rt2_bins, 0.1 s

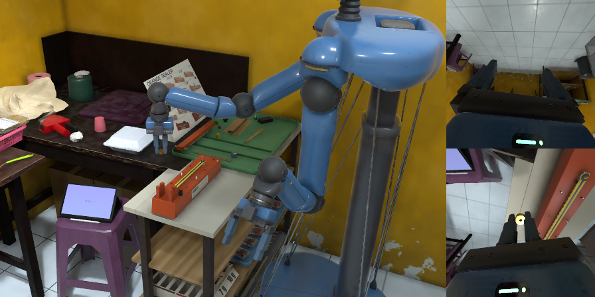R 640 71 145, -1 0 -100, -97 -24 1, 19. L 227 544 139, 23 52 -82, -91 41 0, 94. Base. Camera 44 1523 932, 21 -87 -45, -97 -25 2

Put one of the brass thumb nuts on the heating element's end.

0 117 144 127 128 128 151 255 128 128 128 128 128 128 0 128 128 128
